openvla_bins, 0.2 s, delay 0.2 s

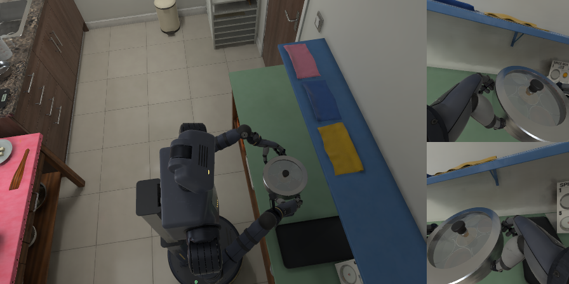R 341 251 1356, 8 -31 95, 100 1 -8, 82, tips 2 3 123, 15 103 123, 2 96 125, -13 88 121, -28 91 109. L 310 98 1444, 31 93 21, -93 34 -14, 80, tips 4 -4 123, 14 -102 123, 2 -96 125, -13 -92 122, -27 -93 108. Base. Camera 2378, -6 -50 -86

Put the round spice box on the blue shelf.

127 121 112 128 128 128 179 128 128 128 128 128 128 128 128 128 128 128 128 128 128 128 127 121 112 128 128 128 173 128 130 129 128 128 128 128 128 128 128 128 128 128 128 128 128 128 128
